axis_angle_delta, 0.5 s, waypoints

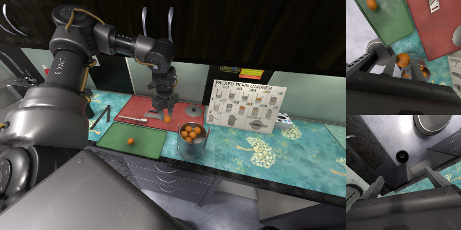R 355 -523 327, 0 0 -100, 0 100 0, 110. L 464 304 240, 0 0 -100, 94 -35 0, 37. Base. Head 33 44. Camera 119 45 663, 61 39 -69, 54 -84 0

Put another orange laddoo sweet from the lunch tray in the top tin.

right position: 0.0 0.0 0.0; rotation: 0.99 0.10 -0.04 0.1
left position: 4.0 -11.7 0.6; rotation: 0.01 0.01 1.00 17.8; gripper: 3.3
base: 0.0 0.0 0.0
